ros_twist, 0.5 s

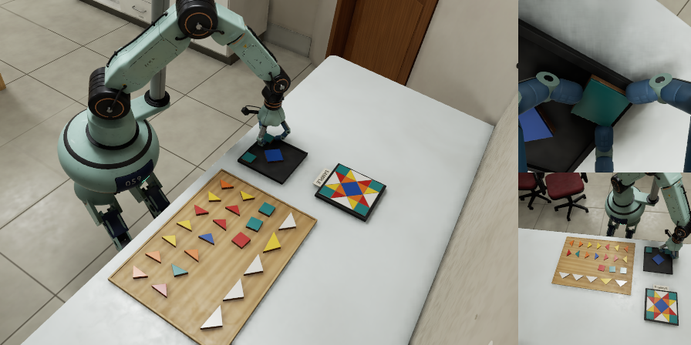R 244 419 16, 0 0 -100, -23 97 0, 42, tips 0 -30 132, 25 14 132, -25 14 132. Base. Camera 987 -475 1036, -45 53 -72, 70 71 8

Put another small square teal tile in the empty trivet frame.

twist: {linear: {x: 0.000, y: 0.000, z: 0.000}, angular: {x: 0.00, y: 0.00, z: 0.00}}
gripper: {position: 0.050}
thumb: {thumb_x: 0.000, thumb_y: -0.009, thumb_z: 0.001}
index: {index_x: 0.013, index_y: 0.007, index_z: 0.005}
middle: {middle_x: -0.014, middle_y: 0.006, middle_z: 0.005}
cmd_vel: {linear: {x: 0.000, y: 0.000}, angular: {z: 0.000}}
